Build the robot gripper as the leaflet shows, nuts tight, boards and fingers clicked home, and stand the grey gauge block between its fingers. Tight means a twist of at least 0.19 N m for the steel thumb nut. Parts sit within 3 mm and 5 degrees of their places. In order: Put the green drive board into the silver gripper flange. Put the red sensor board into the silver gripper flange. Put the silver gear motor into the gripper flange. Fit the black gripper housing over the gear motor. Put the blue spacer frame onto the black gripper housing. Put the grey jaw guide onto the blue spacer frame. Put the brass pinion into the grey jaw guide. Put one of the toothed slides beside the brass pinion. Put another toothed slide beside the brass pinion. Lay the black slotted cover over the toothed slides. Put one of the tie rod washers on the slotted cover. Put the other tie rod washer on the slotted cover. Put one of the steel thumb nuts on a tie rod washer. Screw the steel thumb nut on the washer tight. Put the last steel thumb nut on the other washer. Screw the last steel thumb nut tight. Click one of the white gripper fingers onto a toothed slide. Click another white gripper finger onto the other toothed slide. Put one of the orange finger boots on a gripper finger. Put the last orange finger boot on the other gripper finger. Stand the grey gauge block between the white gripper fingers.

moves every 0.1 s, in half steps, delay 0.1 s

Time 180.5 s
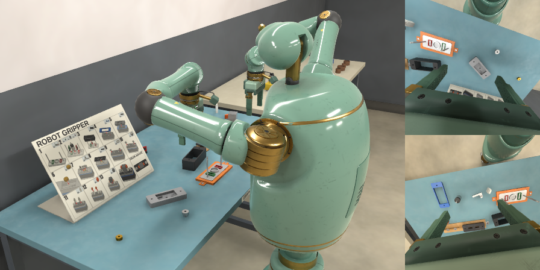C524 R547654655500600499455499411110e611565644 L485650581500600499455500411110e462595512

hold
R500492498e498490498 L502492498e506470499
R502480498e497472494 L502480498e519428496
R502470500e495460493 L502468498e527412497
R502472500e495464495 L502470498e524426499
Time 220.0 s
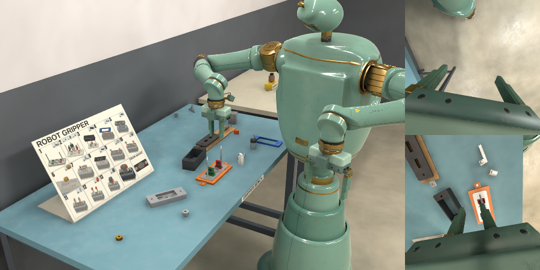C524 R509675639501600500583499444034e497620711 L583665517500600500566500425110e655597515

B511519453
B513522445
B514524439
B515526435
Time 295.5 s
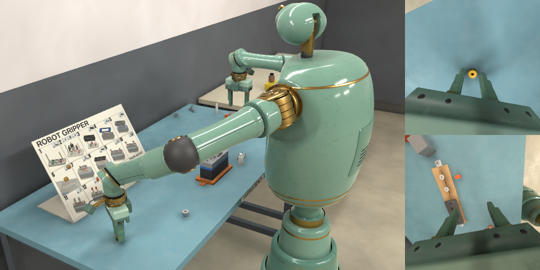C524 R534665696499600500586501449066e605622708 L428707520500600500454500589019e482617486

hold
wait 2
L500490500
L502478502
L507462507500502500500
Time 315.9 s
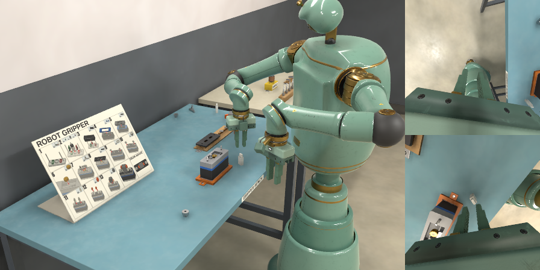C524 R533686639501600500597499522018e532638712 L552665532500600500441500581023e610604492

B490465557
B491468550
B492474542
B493480533
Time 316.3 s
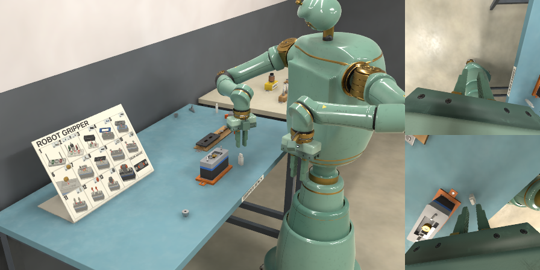C524 R534686640501600500592499538018e520638711 L570665537500600500428500570023e635604508

B495485524
B497491514
hold
hold
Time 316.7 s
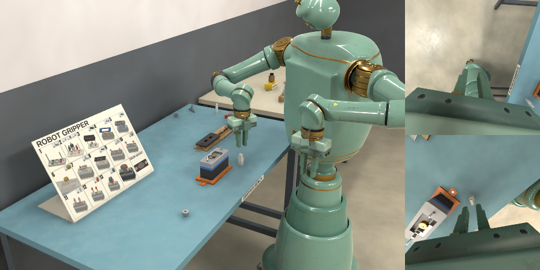C524 R534686640501600500590499544018e515638710 L577665540500600500424500565023e646604517

hold
hold
hold
hold
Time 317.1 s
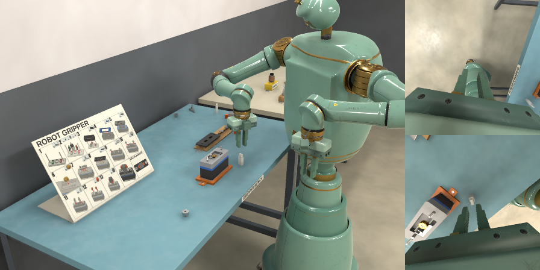C524 R534686640501600500590499544018e515638710 L577665539500600500424500565023e646604517

hold
hold
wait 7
R499492506
R496486518
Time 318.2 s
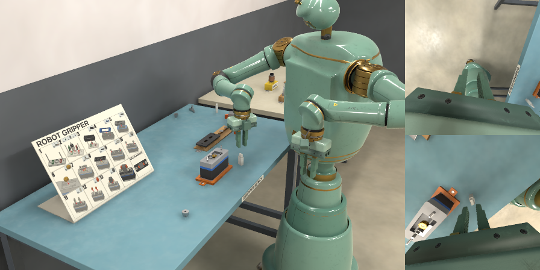C524 R534686640501600500590499544018e515638710 L577665539500600500424500565023e646604517

R487484537502500502500
R479486558504498502500
R474488579506498503500
R470492595506498503503
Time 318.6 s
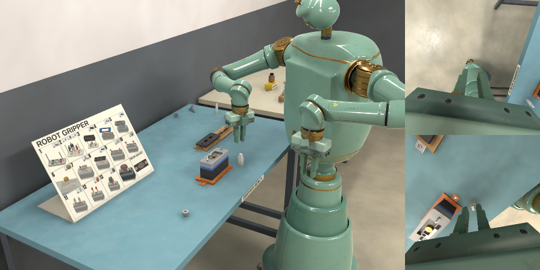C524 R532683647500600501590499544018e515635717 L577665539500600500424500565023e646604517

R465496602508498503500e526480598
R464498606507498505500e536482599
R465500604507498505500e542478596
R465502604508496503504
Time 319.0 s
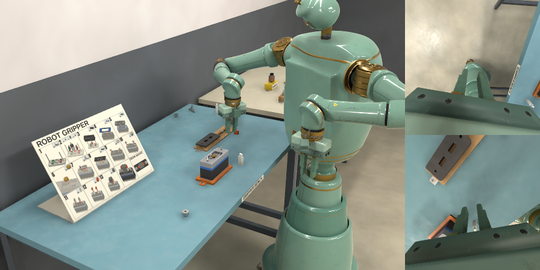C524 R524682669497600506589500546021e520630738 L577665539500600500424500565023e646604517

R465504604508496503500
R465504604507498505500
R465504604507498505500
R465504604507498505504
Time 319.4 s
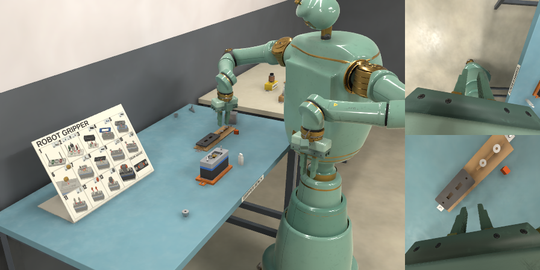C524 R516683692494599510588500548025e531623757 L577665539500600500424500565023e646604517

R464506606507498505500
R465506604508498503500
R467506605506498503500
R465506604505498505505
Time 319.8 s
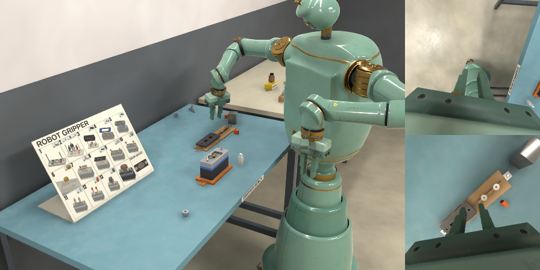C524 R508685714491598516587500549029e543611769 L577665539500600500424500565023e646604517

R465506604507496505500
R467508603507496505500
R467508605507498505500
R465508602507498505500
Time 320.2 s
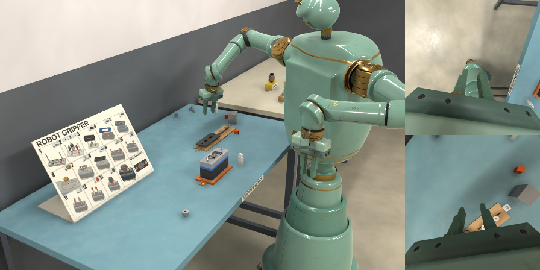C524 R500687737487597520586501551034e552602774 L577665539500600500424500565023e646604517

R465508602505498505500
R465510604505498505500
R467510603508498503500
R467510603508496503500
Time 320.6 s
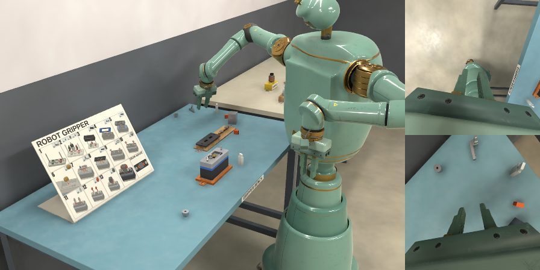C524 R492689760484596524585501553034e555598776 L577665539500600500424500565023e646604517

R465512600507496505500
R465514598507498505500
R468514591507498505500
R474512579
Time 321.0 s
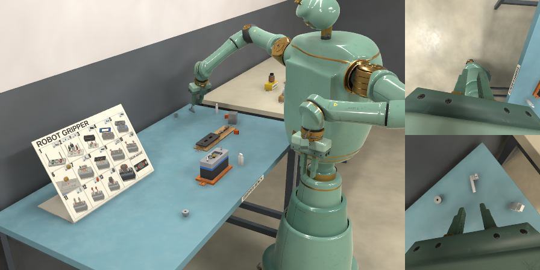C524 R484692782481594529584500555034e554599775 L577665539500600500424500565023e646604517

R480512562504498502500
R484512548504498502500
R488512529504500502500
R494510515
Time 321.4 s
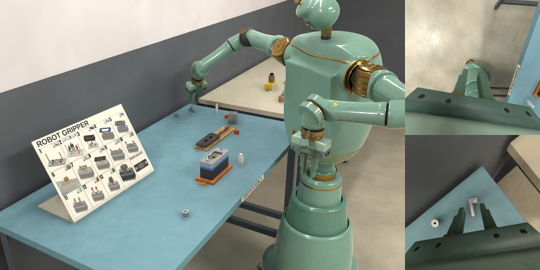C524 R479694797479593531583500556034e551603774 L577665539500600500424500565023e646604517

R498506504
hold
hold
R500500500
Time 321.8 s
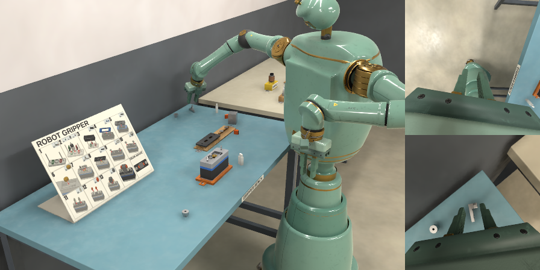C524 R478696799478592532583500555034e550605774 L577665539500600500424500565023e646604517

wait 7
R498500500
hold
hold
hold
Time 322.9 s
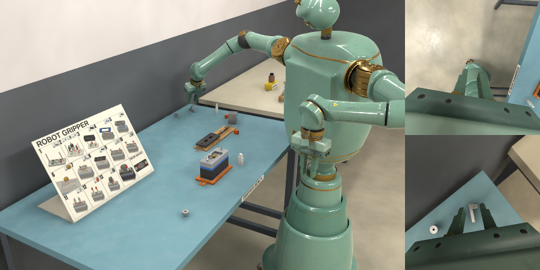C524 R478696799478592532583500555034e550605774 L577665539500600500424500565023e646604517

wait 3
R504508501
R506518503
R503530506
R499536510500502500500
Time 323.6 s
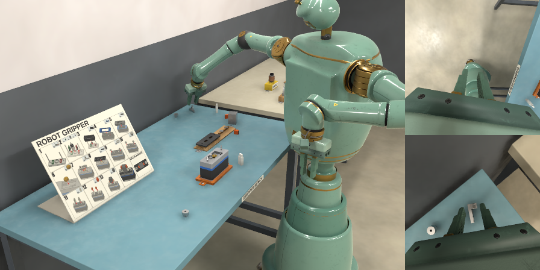C524 R478699800478592532583500555034e550606774 L577665539500600500424500565023e646604517

R499530510
R497518506
R500508502
hold
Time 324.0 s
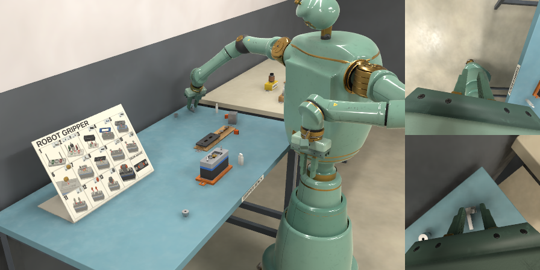C524 R478705801479592532584500555034e547611772 L577665539500600500424500565023e646604517

hold
R500498500500500500466
hold
hold
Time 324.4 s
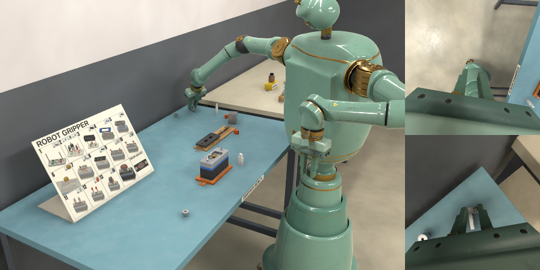C524 R478705801479592532584500555024e547611772 L577665539500600500424500565023e646604517

R500500500
hold
hold
R500492500
R500482498
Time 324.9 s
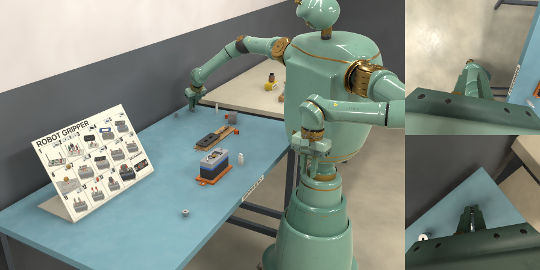C524 R478705801479592532584500555009e547611772 L577665539500600500424500565023e646604517

R501466490
R501456474
R503458444
R503468416
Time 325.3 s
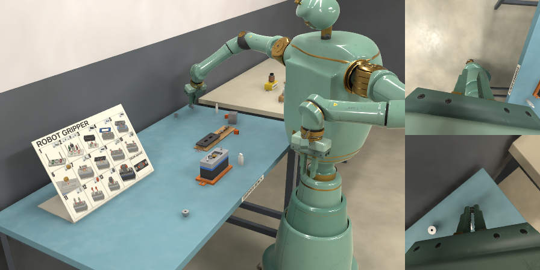C524 R478697797479592533584500555009e550606773 L577665539500600500424500565023e646604517

R502478404
R503482398
R503486396
R503488396
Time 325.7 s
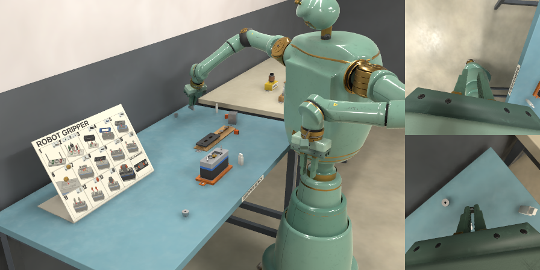C524 R479692776478592533584500555009e551603774 L577665539500600500424500565023e646604517

R503490396
R501492393
R501494393
R503494396
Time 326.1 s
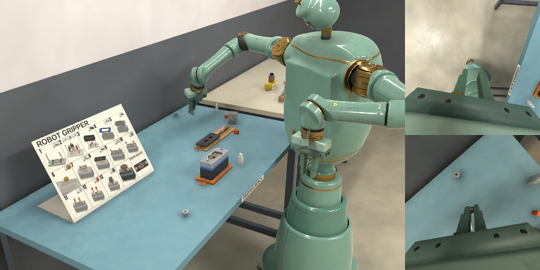C524 R480690753479592533584500555009e547607772 L577665539500600500424500565023e646604517

R505496398e463534473
R503496398
R501496393
R503500396
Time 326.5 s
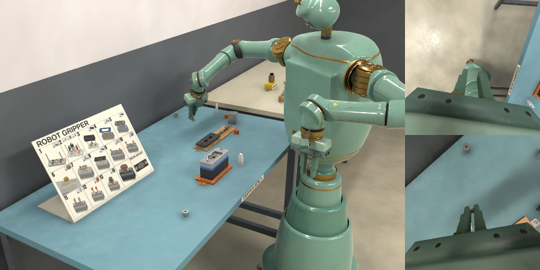C524 R480688730479592533584500555009e539615766 L577665539500600500424500565023e646604517

R503500394
R503500396
R503502398
R503504398
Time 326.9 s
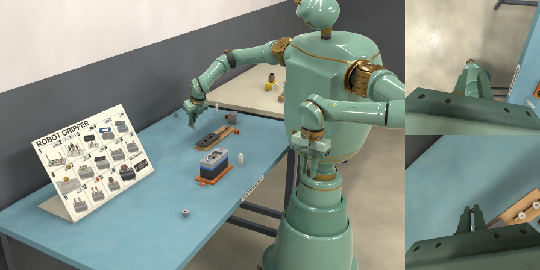C524 R481689707479592533584500555009e529625754 L577665539500600500424500565023e646604517

R503506396
R505508396
R505508398498500502500
R503510398
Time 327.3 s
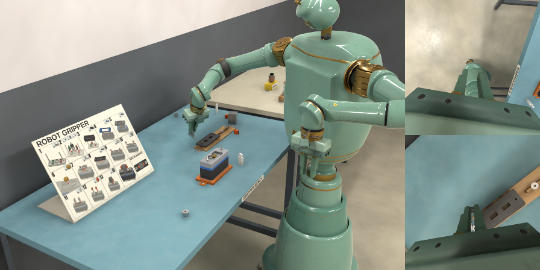C524 R482690685479592533584499555009e520631737 L577665539500600500424500565023e646604517

R503516400
R502520402
R503526414
R503528428
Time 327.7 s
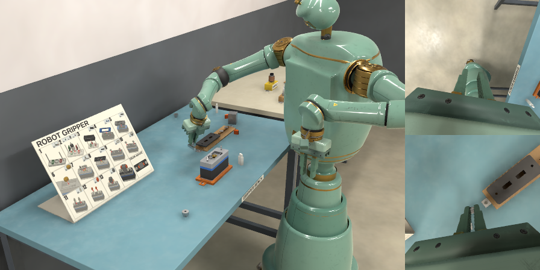C524 R483694663480592532584500554009e515636717 L577665539500600500424500565023e646604517

R503530448
R502532466
R502528482
R501518494
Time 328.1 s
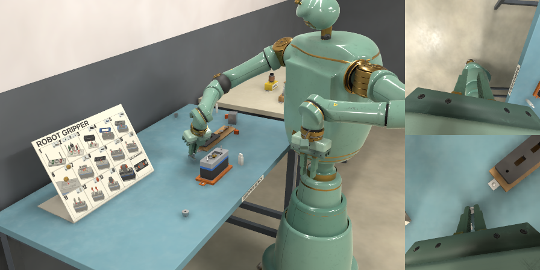C524 R483701652479592532584500554009e516640704 L577665539500600500424500565023e646604517

R500508500
hold
hold
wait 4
R502498500
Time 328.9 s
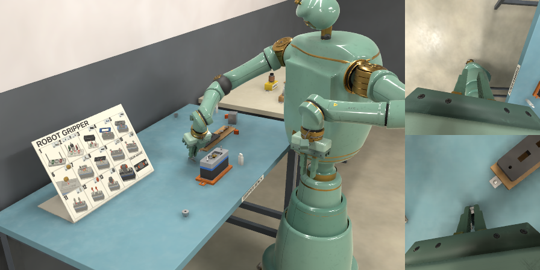C524 R483703652479593532584500555009e516641703 L577665539500600500424500565023e646604517

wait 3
R500500500
R502502500
R502506500
R500506502
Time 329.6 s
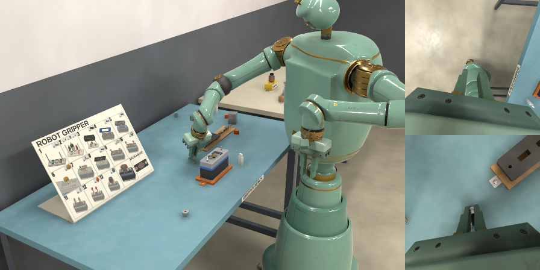C524 R484703652479593532584500555009e516641703 L577665539500600500424500565023e646604517

R500506502
R500498500
hold
hold
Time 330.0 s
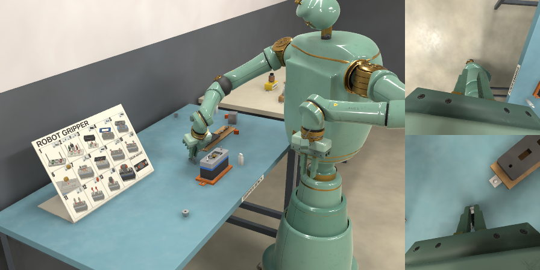C524 R484704652479593532584500555009e517642703 L577665539500600500424500565023e646604517

hold
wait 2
R500500502500500500527
hold
hold
